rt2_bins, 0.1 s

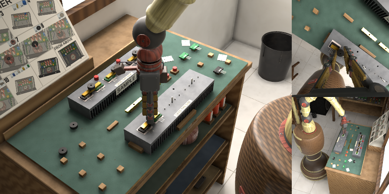R 389 -268 104, 0 1 -100, -27 -96 -1, 23. Base. Camera 616 502 890, -20 -72 -67, -96 28 -2

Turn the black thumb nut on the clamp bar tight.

0 128 128 128 128 128 128 182 128 128 128
